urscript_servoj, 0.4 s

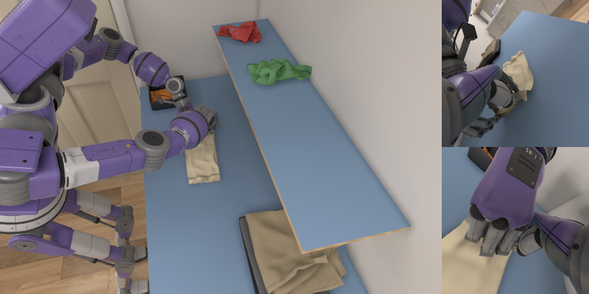R joints 89 -16 -96 34 90 -34 -39, 544 223 800, 18 -1 -98, 17 98 2, 2, tips 18 45 122, 22 58 125, 4 65 125, -13 68 121. L joints 86 62 -97 92 118 -32 -84, 465 221 800, 21 -3 -98, -11 99 -5, 0, tips 15 -53 119, 22 -63 126, 4 -65 125, -12 -68 122. Torso joints 453. Base. Camera 416 -625 1700, 13 64 -76, 97 -23 -3
servoj([1.5453, -0.2707, -1.6704, 0.6019, 1.5638, -0.5848, -0.6851]) # right
rq_move(251) # right
set_thumb([0.018, 0.045, 0.122]) # right
set_index([0.022, 0.058, 0.125]) # right
set_middle([0.004, 0.065, 0.125]) # right
set_ring([-0.013, 0.068, 0.121]) # right
servoj([1.5053, 1.0763, -1.6857, 1.6143, 2.0622, -0.5555, -1.4690]) # left
rq_move(255) # left
set_thumb([0.015, -0.053, 0.119]) # left
set_index([0.022, -0.063, 0.126]) # left
set_middle([0.004, -0.065, 0.125]) # left
set_ring([-0.012, -0.068, 0.122]) # left
set_torso([0.453])
set_base([0.000, 0.000, 0.0000])

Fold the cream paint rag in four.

servoj([1.5929, -0.1979, -1.6935, 0.7501, 1.5144, -0.5964, -0.5612]) # right
rq_move(255) # right
set_thumb([0.019, 0.053, 0.119]) # right
set_index([0.020, 0.045, 0.119]) # right
servoj([1.5455, 1.0964, -1.6934, 1.6694, 2.0161, -0.5657, -1.3928]) # left
set_thumb([0.022, -0.070, 0.108]) # left
set_index([0.020, -0.046, 0.119]) # left
set_middle([0.004, -0.064, 0.125]) # left
set_ring([-0.013, -0.068, 0.122]) # left
